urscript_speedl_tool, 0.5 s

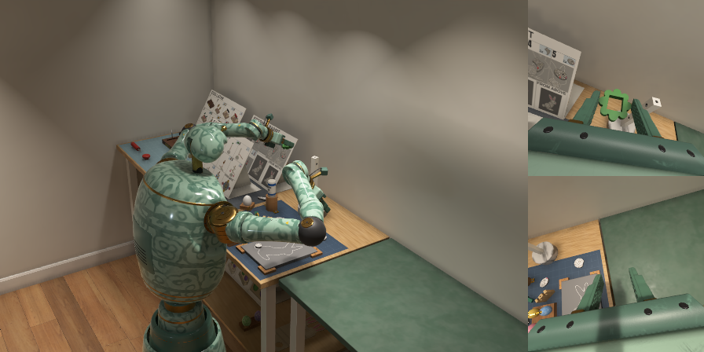R 219 1056 1958, 52 79 32, 51 1 -86, 46. L 105 1039 2524, 70 51 51, 64 -12 -76, 56. Base. Camera 1368, 0 43 90, 100 0 0

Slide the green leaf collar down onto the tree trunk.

speedl(in_tool([0.000, 0.000, 0.000, 0.00, 0.00, 0.00]), a=5) # right
rq_move(149) # right
speedl(in_tool([-0.023, 0.126, -0.002, -0.03, 0.12, -0.13]), a=5) # left
rq_move(149) # left
set_base([0.000, 0.000, 0.000])
